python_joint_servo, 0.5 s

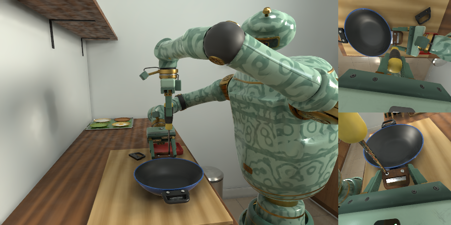R joints 74 54 -75 115 -89 49 -55, 468 -73 70, 5 82 -57, 100 -7 -1, 71. L joints 131 1 -96 85 -94 105 33, 447 -65 234, -2 -2 -100, -27 -96 2, 29. Torso joints 223. Base. Camera 621 698 384, -22 -96 -19, -97 22 -1
right.servo_j([1.283, 0.938, -1.302, 2.013, -1.550, 0.859, -0.955])
right.gripper.move(0.071)
left.servo_j([2.279, 0.023, -1.676, 1.480, -1.644, 1.831, 0.572])
left.gripper.move(0.029)
torso.move(0.223)
base.move(0.000, 0.000, 0.000)

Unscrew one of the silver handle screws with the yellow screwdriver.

right.servo_j([1.285, 0.939, -1.302, 2.014, -1.548, 0.861, -0.957])
right.gripper.move(0.061)
left.servo_j([2.245, 0.011, -1.639, 1.462, -1.701, 1.874, 1.715])
left.gripper.move(0.000)
base.move(0.000, 0.000, 0.001)
